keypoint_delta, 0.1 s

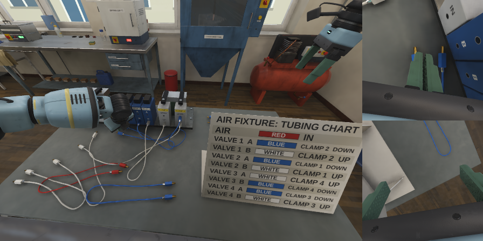R 408 181 419, -16 98 7, 39 0 92, 110. L -303 467 432, -40 86 30, 60 -1 80, 3. Base. Head 5 44. Camera 1370, 0 69 72, 100 0 0

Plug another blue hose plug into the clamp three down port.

R500500500 L499505497521501525483502474 B500500500 E501500
